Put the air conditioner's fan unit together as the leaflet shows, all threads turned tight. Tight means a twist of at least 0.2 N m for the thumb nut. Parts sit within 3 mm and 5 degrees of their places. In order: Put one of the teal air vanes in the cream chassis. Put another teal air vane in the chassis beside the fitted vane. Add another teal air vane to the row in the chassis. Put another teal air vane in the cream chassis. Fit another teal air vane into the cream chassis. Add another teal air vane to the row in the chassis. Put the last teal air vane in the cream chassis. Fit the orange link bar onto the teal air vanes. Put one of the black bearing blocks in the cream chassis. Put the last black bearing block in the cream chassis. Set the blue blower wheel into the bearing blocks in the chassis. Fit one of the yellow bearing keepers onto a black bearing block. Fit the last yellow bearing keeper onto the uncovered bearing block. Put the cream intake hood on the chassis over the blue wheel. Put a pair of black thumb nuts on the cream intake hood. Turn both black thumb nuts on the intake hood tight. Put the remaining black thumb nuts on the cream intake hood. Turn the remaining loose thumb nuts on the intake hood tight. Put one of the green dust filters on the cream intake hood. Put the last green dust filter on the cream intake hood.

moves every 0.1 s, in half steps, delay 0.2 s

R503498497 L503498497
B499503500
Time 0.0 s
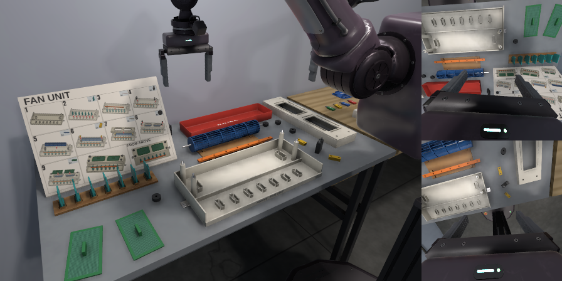C530 R587567454500600500593500538110e664473462 L483565436500600500407500462110e521485370

R503500500 B495509499
B489518498
B484528498
B479536498
B476543497
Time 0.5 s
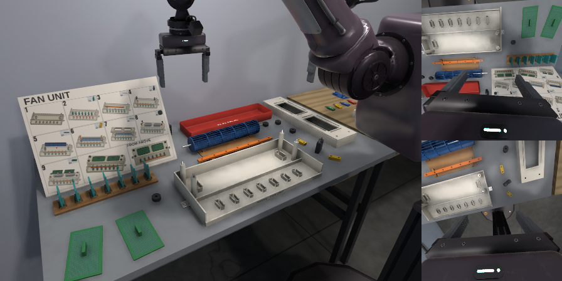C530 R585567450500600499593500537110e661473458 L480565433500600500407500463110e518485367

B473548497
B471551496
B470553496
R504498499 B470554496
B471552496
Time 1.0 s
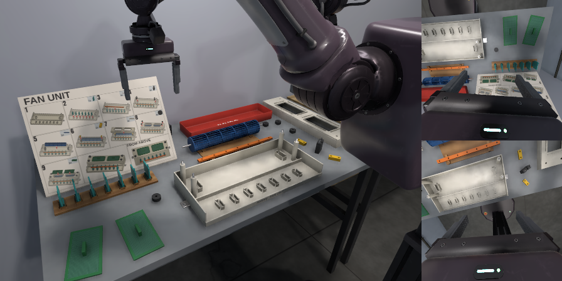C530 R566567427500600500593500536110e645473436 L462565410500600500407500464110e500485346

B472549497
B474545497
B478540497
B482532497
B486524498
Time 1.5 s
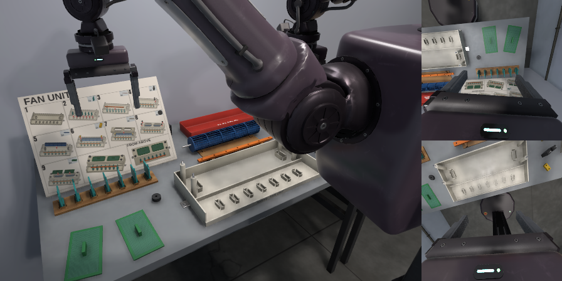C530 R547567403500600500594500535110e625473411 L442565388500600500406500465110e479485323

B491515499
B496507500
hold
hold
L502498499
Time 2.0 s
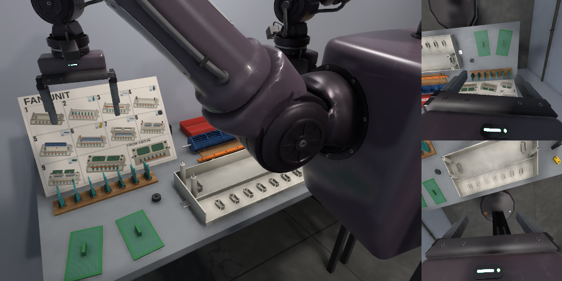C530 R540567394500600500594500534110e617473400 L435565380500600500406500466110e471485313

hold
hold
hold
hold
hold
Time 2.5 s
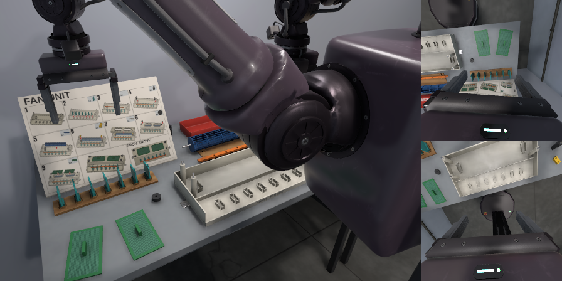C530 R540567395500600500594500534110e617473400 L435565380500600500406500466110e471485313

hold
hold
L502498496
L498498494
L494498490503502500500
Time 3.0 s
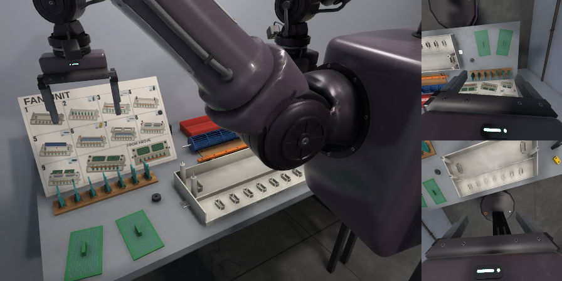C530 R540567395500600500594500534110e617473400 L436565381500600500406500466110e471485313

L490498485504502499500
L487498482506504498500
L482498479507506499500
L478502474509506498500
L477504470509506498500e488524468
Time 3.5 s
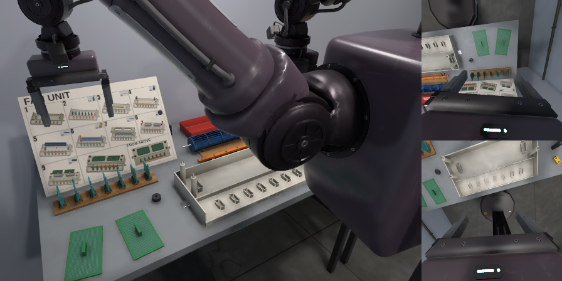C530 R540567395500600500594500534110e617473400 L432565377501600504405503468110e470487310

L476508466511508498500e487530464
L474512464511512498500e490532464
L477518464513514497500e488534465
L478524466513514497500e486538465
L483530468513516497500e485544468
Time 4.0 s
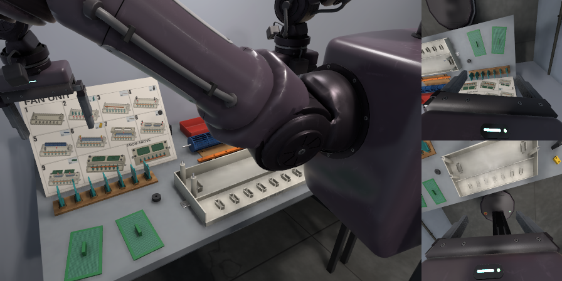C530 R540567395500600500594500534110e617474400 L424568369505599514403508477110e468493300

L485538471515520495500e485548471
L489544475516524497500e482554473
L494550484516526497500e480558477
L501554492516528497500e480558486
L504558499516532500500e479562491
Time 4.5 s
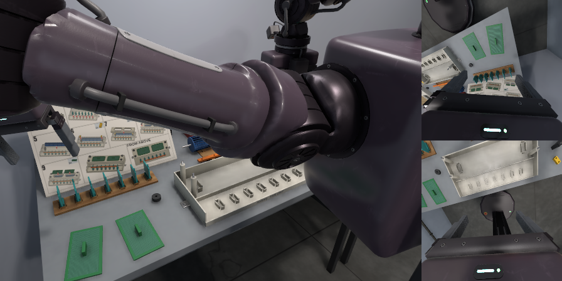C530 R540567395500600500594500534110e617473400 L419578361513596526401514498110e465506290

L512560508516536500500e479564494
L516560518517540501500e476566505
L519558526518542503500e476560515
L522554534517544504500e476558521
L525550542517546507500e475554529
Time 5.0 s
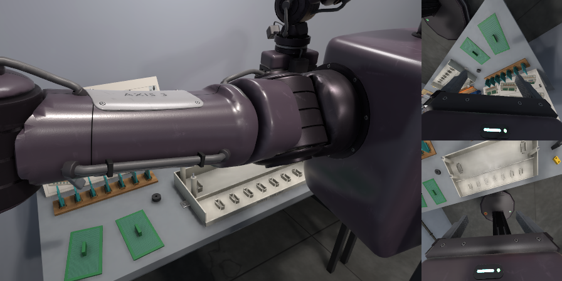C530 R540567395500600500594500534110e617473400 L421595363524591535407512534110e459523287

L528544547516550510500e476544537
L528538550516552510500e474536541
Re497504497 L526530552516552513500e478532545
L525524550514554517500
L519516550514556519500
